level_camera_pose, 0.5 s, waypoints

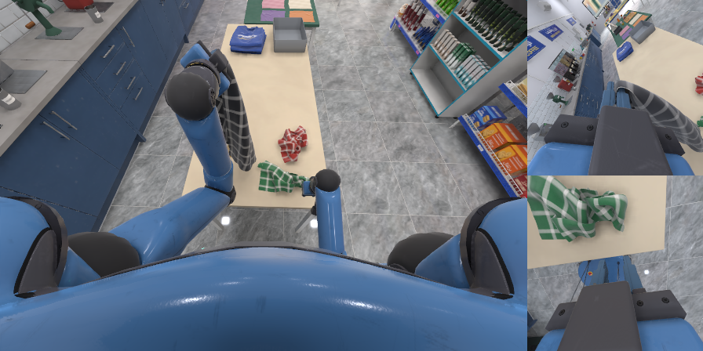R 197 708 288, 0 98 21, 100 0 -1, 30. L -121 257 474, 1 24 97, 59 78 -20, 6. Base. Head 0 62. Camera 850, 0 88 47, 100 0 0
R549677322500598521600500499030 L470564368501524597559578480006 B500500500 E500500

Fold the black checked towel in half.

R550677322500598521600500499030 L470564368501524597558579480004 B465394496
